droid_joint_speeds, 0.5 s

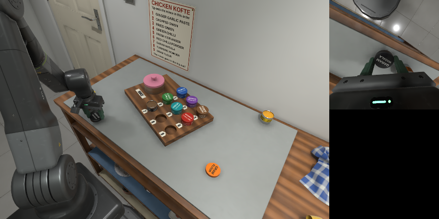R joints -52 36 112 -4 28 24, 350 259 40, 7 4 -100, -53 85 0, 55. Torso joints 493. Base. Camera 81 -370 701, 55 44 -71, 63 -78 0

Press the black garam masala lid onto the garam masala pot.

[-0.01, -0.10, -0.02, 0.01, 0.12, -0.01, 0.61, 0.000, 0.000, 0.000, 0.000]
